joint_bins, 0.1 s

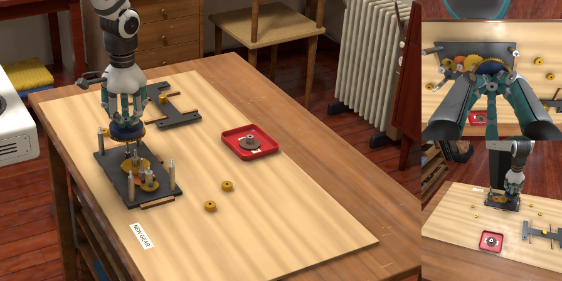R joints -20 24 130 -1 26 -15, 426 135 899, 0 -1 -100, 81 58 0, 15, tips 0 -15 146, 15 -5 146, 9 13 146, -9 13 146, -14 -4 147. Torso joints 724. Base. Camera -70 -1248 1748, 39 75 -53, 89 -46 1

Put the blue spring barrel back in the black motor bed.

128 128 128 128 128 128 17 128 128 128 128 128 128 128 128 128 128 128 128 128 128 128 128 128 128 128
